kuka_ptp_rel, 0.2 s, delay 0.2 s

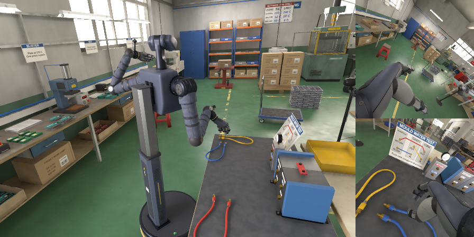R joints 0 11 -29 115 -30 -98 88, 442 -184 156, 19 8 -98, 49 -87 2, 29, tips 15 25 124, 23 69 125, 6 68 125, -10 40 66, -21 39 59. L joints 116 136 -40 138 107 -77 100, 227 434 712, 87 -40 -31, -40 -91 4, 96, tips 15 12 123, 21 -106 124, 4 -106 125, -13 -107 122, -28 -104 102. Torso joints 884. Base. Camera -612 -1141 867, 51 77 -38, 82 -57 -6

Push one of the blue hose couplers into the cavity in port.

R: PTP_REL {A1 1.34, A2 0.04, A3 -1.77, A4 -5.51, A5 0.35, A6 2.99, A7 3.42}
L: PTP_REL {A1 0.10, A2 0.08, A3 -0.06, A4 -0.13, A5 0.07, A6 -0.05, A7 -0.20}
